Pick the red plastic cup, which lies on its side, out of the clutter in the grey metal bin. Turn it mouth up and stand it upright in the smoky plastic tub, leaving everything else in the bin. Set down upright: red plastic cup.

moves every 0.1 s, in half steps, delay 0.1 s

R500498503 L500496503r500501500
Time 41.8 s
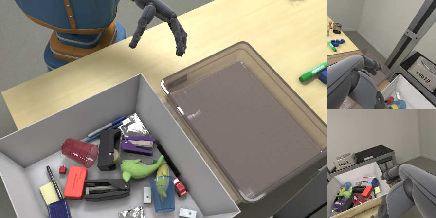C559 R377684399580559492495494400096t517487622i529606624m506607625r482607621e295698477 L502670397489551415401486504096t517513622i529394624m506393625r482393621e544636481

L498498501500498503500t500495502i499506501m500506500r501506500
L497498500498494504500t500490502i499510501m500511500r501511500
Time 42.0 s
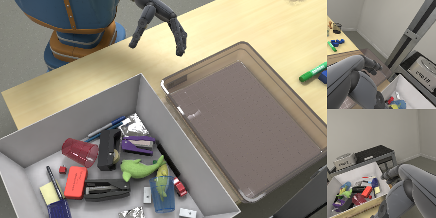C559 R377684399580559492495494400096t517487622i529606624m506607625r482607621e295698477 L501670397489551415401485504096t517512622i529395624m506394625r482395621e544636481

L494500499499486508500t500490503i500505502m500503501r500505500
L489502499498480514500t500496500i500502500m500501500
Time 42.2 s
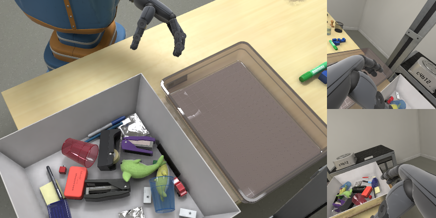C559 R378684399580559492495494400096t517487622i529606624m506607625r482607621e295698477 L501670396491550414401483501088t517506624i528402625m506401625r483401621e544635480

L483502495498476517500t500498500i500502500m500503500r500502500
L482504494498474520500t500488502i499509501m500506500
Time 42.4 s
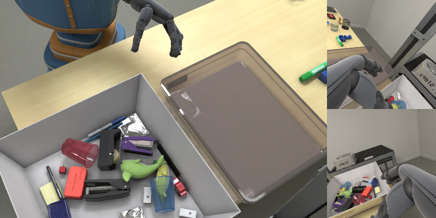C559 R378684399580559492495494400096t517487622i529606624m506607625r482607621e295698477 L500670396495550413403477493086t517503624i528402626m506399625r483400621e541632477

L481504492497472522500t500500499i500496499m500501500r500502500
L483504491496470524500t500501499i501495497m500501499r500501500
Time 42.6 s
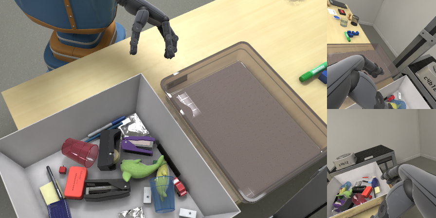C559 R377684399580559492495494400096t517487622i529606624m506607625r482607621e295698477 L498671395500549413406470483076t517498625i527410628m506404625r483403621e537628473

L483506491499470524500i501493497m500500499
L482506494499470524500m500501500
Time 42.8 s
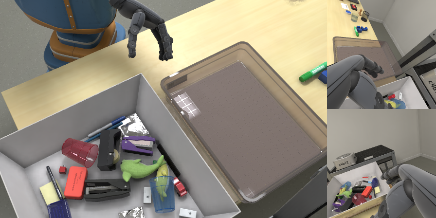C559 R377684399580559492495494400096t517487622i529606624m506607625r482607621e295698477 L497672393506548412412461473081t517501624i528404626m506403624r483403621e532624469

L481506492499470524500t500497501i500499500m500502501
L481506492499472524500t500501500i500501500m500500501
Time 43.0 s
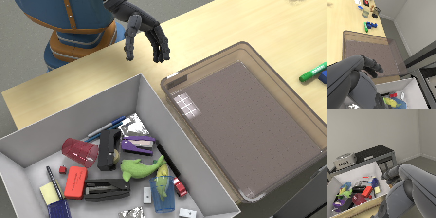C559 R377684399580559492495494400096t517487622i529606624m506607625r482607621e295698477 L494673392514549414422452461082t517502624i528402625m506404625r483403621e527621464

L481506492499472524500t500501500
L481508492499472524500m500499500
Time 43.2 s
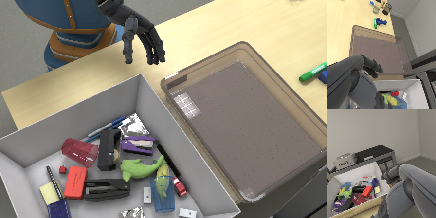C559 R377684399580559492495494400096t517487622i529606624m506607625r482607621e295698477 L493674391517549415429446455081t517501624i528403625m506404625r483403621e525621463

L480508491499472524500
L483508491499472524500
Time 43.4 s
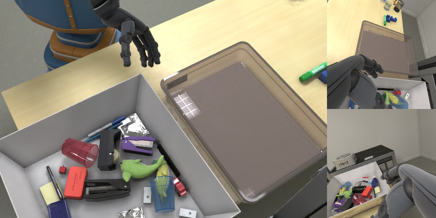C559 R377684399580559492495494400096t517487622i529606624m506607625r482607621e295698477 L491675390522551417440440448082t517502624i528404625m506404625r483403621e522620460

L483508491501470524500
R500496503 L483508491501472524500
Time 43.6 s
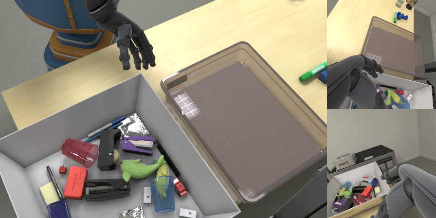C559 R377684399580559492495494400096t517487622i529606624m506607625r482607621e295698477 L489677389527553419451435442082t517502624i528404625m506404625r483403621e520620458

L480508491500472526500
L481510492500472526500
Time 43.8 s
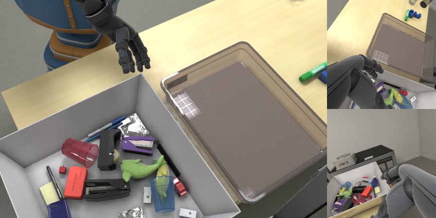C559 R377684399580559492495494400096t517487622i529606624m506607625r482607621e295698477 L487678387531557424468430436082t517502624i528404625m506404625r483403621e517620454

L481510492501472524500
L483510491501472524500
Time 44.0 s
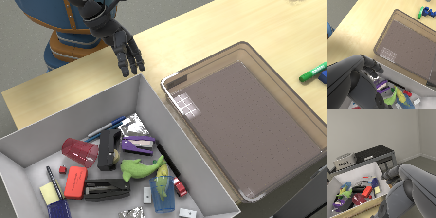C559 R377684399580559492495494400096t517487622i529606624m506607625r482607621e295698477 L485679387533559426479429433082t517502624i528404625m506404625r483403621e517620453

L483510491501472524500
L483510491501472524500
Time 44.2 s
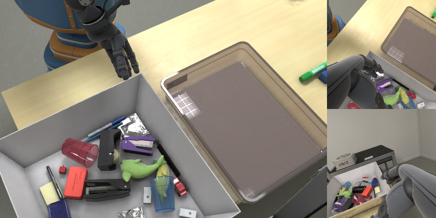C559 R377684399580559492495494400096t517487622i529606624m506607625r482607621e295698477 L483681385536564432496428431082t517502624i528404625m506404625r483403621e515622451

L483510491501472524500e495518478
L483510491501472524500
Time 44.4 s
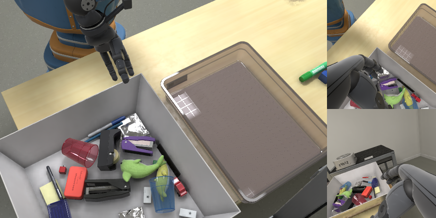C559 R377684399580559492495494400096t517487622i529606624m506607625r482607621e295698477 L481682384537567435507428431082t517502624i528404625m506404625r483403621e515622450

L484512490501470524500
L483512491503470526500
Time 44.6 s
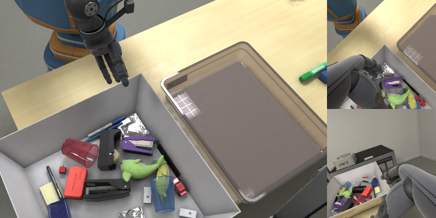C559 R377684399580559492495494400096t517487622i529606624m506607625r482607621e295698477 L479685383538571441525431432082t517502624i528404625m506404625r483403621e515625447

L483512491503472526500
L484512492501472524500
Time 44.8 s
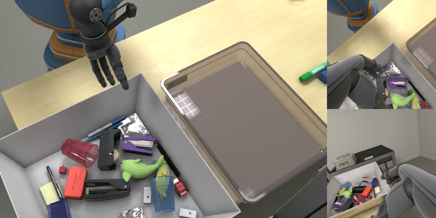C559 R377684399580559492495494400096t517487622i529606624m506607625r482607621e295698477 L477686382536576446539435435082t517502624i528404625m506404625r483403621e515626446

L484512492501472524500
L484512490504472525500
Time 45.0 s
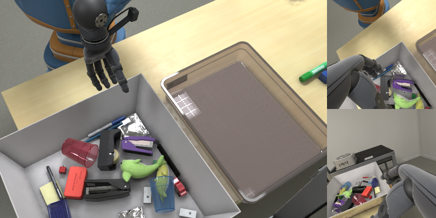C559 R377684399580559492495494400096t517487622i529606624m506607625r482607621e295698477 L475688381535580451552440439082t517502624i528404625m506404625r483403621e516628445

L484514490504472525500
L484514492504472525500
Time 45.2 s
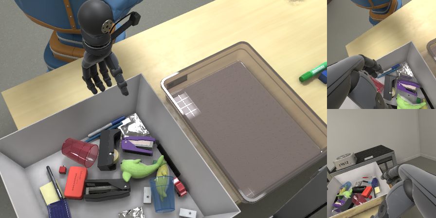C559 R377684399580559492495494400096t517487622i529606624m506607625r482607621e295698477 L474689380533583455561444443082t517502624i528404625m506404625r483403621e516629445

L484512492504470525500
L485512491504470525500
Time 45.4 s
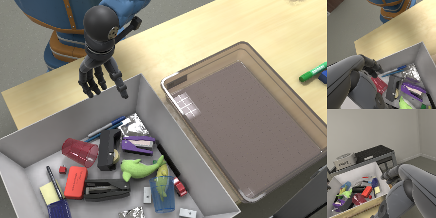C559 R377684399580559492495494400096t517487622i529606624m506607625r482607621e295698477 L471692379529587461574453452082t517502624i528404625m506404625r483403621e518631444

L487516493503472523500
L487516493503472523500e514526492
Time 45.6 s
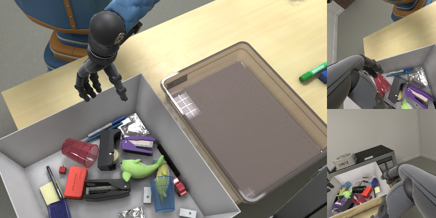C559 R377684399580559492495494400096t517487622i529606624m506607625r482607621e295698477 L470693378526590464581459458082t517502624i528404625m506404625r483403621e518632443

L485514491506470523500
L485514491506470523500
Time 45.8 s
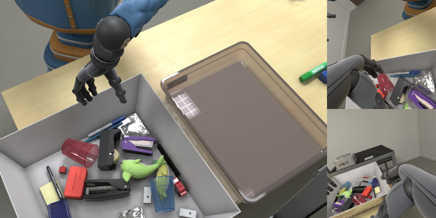C559 R377684399580559492495494400096t517487622i529606624m506607625r482607621e295698477 L468696377522592469588467466082t517502624i528404625m506404625r483403621e520635443

L485516494503470523500
L488516494503470523500
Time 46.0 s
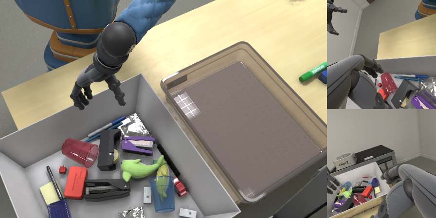C559 R377684399580559492495494400096t517487622i529606624m506607625r482607621e295698477 L467698376517595473594476476082t517502624i528404625m506404625r483403621e521637443

L488514494506470523500
L487514493506470523500
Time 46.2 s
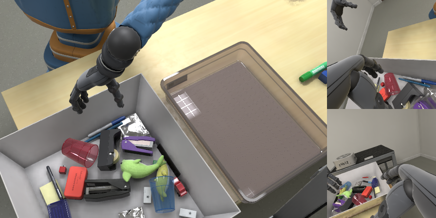C559 R377684399580559492495494400096t517487622i529606624m506607625r482607621e295698477 L465700375512596476598485487082t517502624i528404625m506404625r483403621e523639443

L487516493505470522500
L488518494505470522500
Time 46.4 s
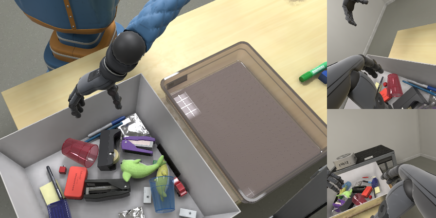C559 R377684399580559492495494400096t517487622i529606624m506607625r482607621e295698477 L463702374506598480600493499082t517502624i528404625m506404625r483403621e525641444

L488516494505470522500
L489516493505470522500
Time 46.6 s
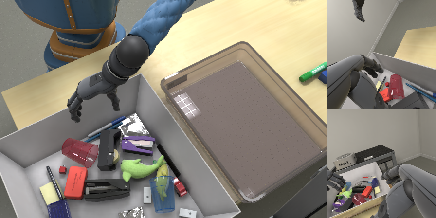C559 R377684399580559492495494400096t517487622i529606624m506607625r482607621e295698477 L462704373499598483599503513082t517502624i528404625m506404625r483403621e528643444

L489516496505470522500
L489516496506468521500e512520503
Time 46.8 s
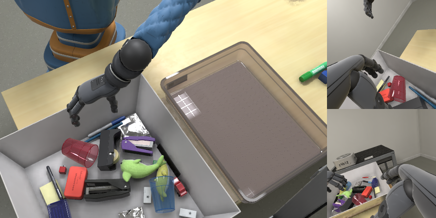C559 R377684399580559492495494400096t517487622i529606624m506607625r482607621e295698477 L460707372493598484596511525082t517502624i528404625m506404625r483403621e529645445

L489516496506468521500
L489518496505470522500
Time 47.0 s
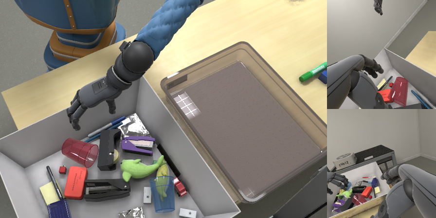C559 R377684399580559492495494400096t517487622i529606624m506607625r482607621e295698477 L459708371488598485593516534082t517502624i528404625m506404625r483403621e530646446

L491516495503468520500
L491516495505468519500
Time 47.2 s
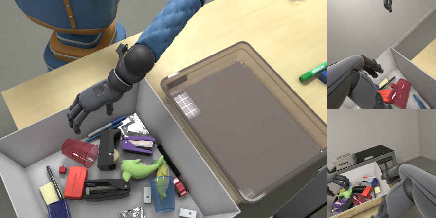C559 R377684399580559492495494400096t517487622i529606624m506607625r482607621e295698477 L458710371482597485587523545082t517502624i528404625m506404625r483403621e531648446

L490516497505468519500
L490516497505468519500
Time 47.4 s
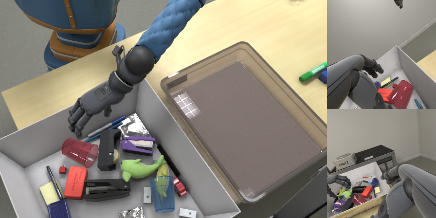C559 R377684399580559492495494400096t517487622i529606624m506607625r482607621e295698477 L457713370477596485578528556082t517502624i528404625m506404625r483403621e532648447

L492516496505468519500
L492520496505468519500
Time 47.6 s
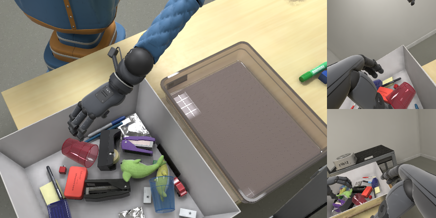C559 R377684399580559492495494400096t517487622i529606624m506607625r482607621e295698477 L456715369472595484569532565082t517502624i528404625m506404625r483403621e531647447

L489522496504470518500
L489524496504472515500
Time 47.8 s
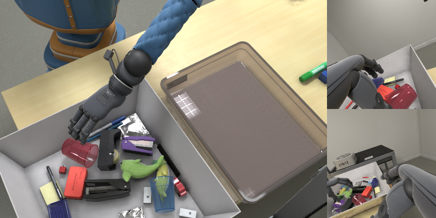C559 R377684399580559492495494400096t517487622i529606624m506607625r482607621e295698477 L454718368466592481555536575082t517502624i528404625m506404625r483403621e529645445

L489524496503480510500
L489524496501488507500
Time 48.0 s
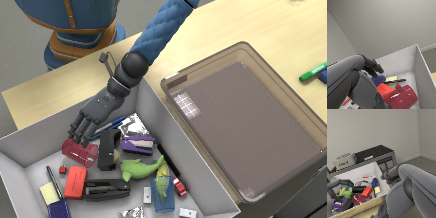C559 R377684399580559492495494400096t517487622i529606624m506607625r482607621e295698477 L453721367464591480547537580082t517502624i528404625m506404625r483403621e527645443

L493516498501492504500
hold
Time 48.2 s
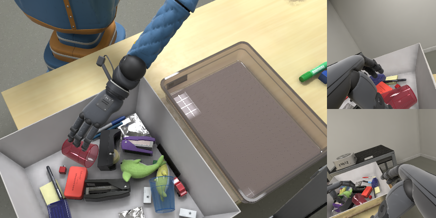C559 R377684399580559492495494400096t517487622i529606624m506607625r482607621e295698477 L452723367463590479545537581082t517502624i528404625m506404625r483403621e527646442

hold
L500496503
